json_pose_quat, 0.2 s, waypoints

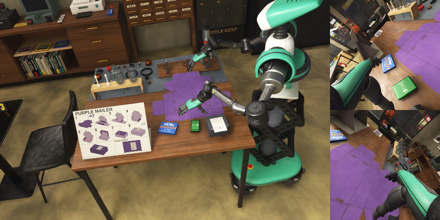R 510 -64 977, 0 0 -100, 96 27 0, 96, tips 15 -12 123, 21 106 124, 4 106 125, -13 107 122, -28 104 102. L 450 322 930, 1 4 -100, -98 -19 -2, 96, tips 15 31 111, 21 -124 112, 4 -124 114, -12 -124 110, -28 -116 93. Base. Camera 82 1451 2069, 32 -66 -67, -94 -33 -12
{"right": {"position": [0.510, -0.064, 0.977], "rotation": [0.001, 0.603, 0.798, -0.001], "gripper": 0.096, "thumb": [0.015, -0.012, 0.123], "index": [0.021, 0.106, 0.124], "middle": [0.004, 0.106, 0.125], "ring": [-0.013, 0.107, 0.122], "little": [-0.028, 0.104, 0.102]}, "left": {"position": [0.450, 0.322, 0.930], "rotation": [0.020, -0.771, 0.637, 0.011], "gripper": 0.096, "thumb": [0.015, 0.031, 0.111], "index": [0.021, -0.124, 0.112], "middle": [0.004, -0.124, 0.114], "ring": [-0.012, -0.124, 0.110], "little": [-0.028, -0.116, 0.093]}, "base": [0.000, 0.000, 0.000]}

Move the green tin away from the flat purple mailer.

{"left": {"position": [0.449, 0.321, 0.923], "rotation": [0.020, -0.768, 0.640, 0.011], "thumb": [0.015, 0.022, 0.118], "index": [0.021, -0.111, 0.121], "middle": [0.004, -0.111, 0.123], "ring": [-0.012, -0.112, 0.118], "little": [-0.028, -0.105, 0.101]}}
